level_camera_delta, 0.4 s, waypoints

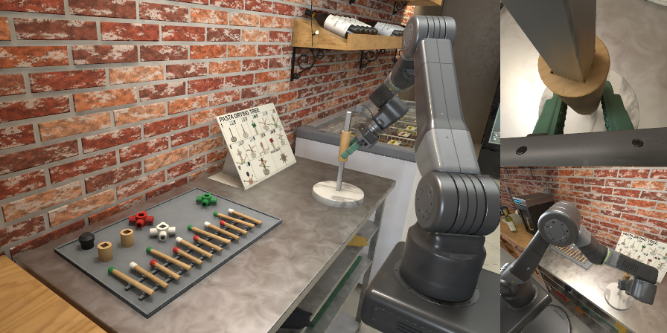R 360 402 1250, -65 76 8, 12 0 99, 33. Base. Camera 577, 2 35 94, 100 -5 0

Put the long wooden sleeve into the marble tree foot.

R499589500500500500467 B500500500
